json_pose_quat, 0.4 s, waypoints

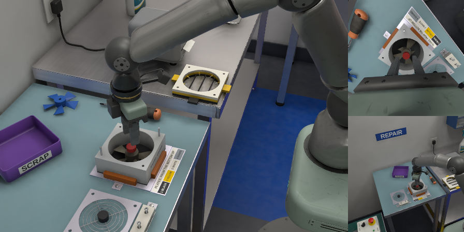R 527 219 892, 0 -1 -100, -72 69 0, 35. Base. Camera 191 894 1586, 24 -72 -65, -95 -32 0
{"arm": {"position": [0.527, 0.219, 0.892], "rotation": [0.003, 0.393, -0.919, 0.002], "gripper": 0.035}, "base": [0.000, 0.000, 0.000]}

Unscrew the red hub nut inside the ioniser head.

{"arm": {"position": [0.529, 0.221, 0.855], "rotation": [0.000, 0.378, -0.926, 0.001]}}
